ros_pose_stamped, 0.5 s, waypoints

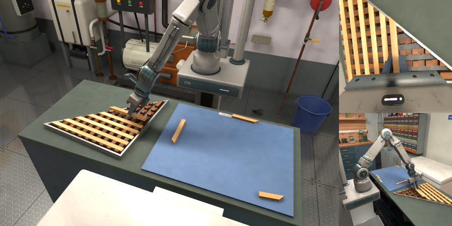R 501 -230 62, 7 -41 -91, -99 11 -13, 18. Base. Camera 1286 243 791, -73 -27 -63, -35 94 0
pose: {position: {x: 0.5005, y: -0.2301, z: 0.0623}, orientation: {x: 0.642, y: -0.736, z: 0.184, w: 0.111}}
gripper: {position: 0.0177}
base: {forward: 0.0000, left: 0.0000, turn_left: 0.000}

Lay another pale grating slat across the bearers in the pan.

pose: {position: {x: 0.5000, y: -0.2303, z: 0.0521}, orientation: {x: 0.642, y: -0.736, z: 0.183, w: 0.112}}
gripper: {position: 0.0000}
